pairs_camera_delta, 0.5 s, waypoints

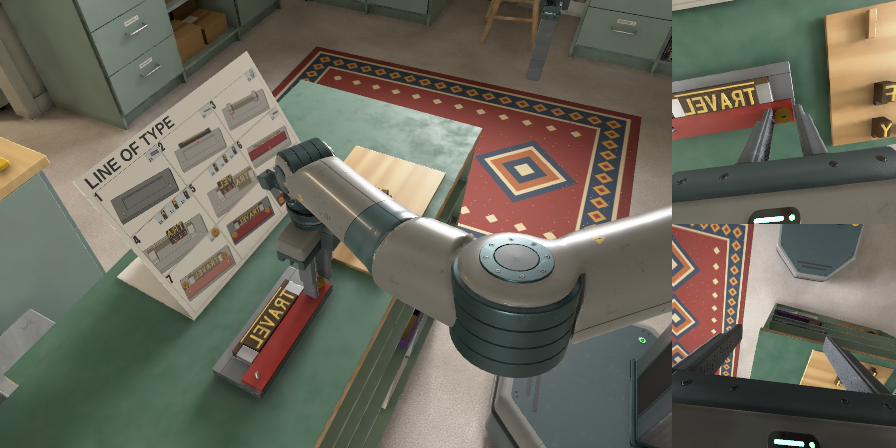R 390 -326 964, 3 67 74, -37 70 -61, 128. L -31 99 867, 3 67 74, 50 -66 57, 33. Camera 1604, -3 -67 -74

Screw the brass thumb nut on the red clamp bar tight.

R: position x=+0 y=+0 z=+0 rotation rx=+0.0 ry=-0.1 rz=+0.0 | L: position x=+0 y=+0 z=-1 rotation rx=-2.0 ry=-43.7 rz=-48.6
